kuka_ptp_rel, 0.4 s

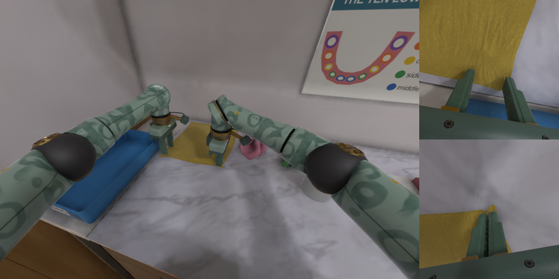R joints 99 1 -79 51 -141 114 -63, 647 -19 14, 1 0 -100, -96 28 -1, 2. L joints 100 12 -73 37 112 -115 -44, 711 190 24, 0 0 -100, -96 27 0, 40. Torso joints 172. Base. Head 2 36. Camera 233 3 418, 81 3 -59, 4 -100 0

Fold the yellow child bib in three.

R: PTP_REL {A1 0.00, A2 -0.03, A3 0.00, A4 -0.08, A5 0.01, A6 -0.01, A7 -0.03}
R: GRIP(3.6)
L: PTP_REL {A1 -0.89, A2 -0.56, A3 0.00, A4 -1.14, A5 -1.31, A6 1.61, A7 -1.41}
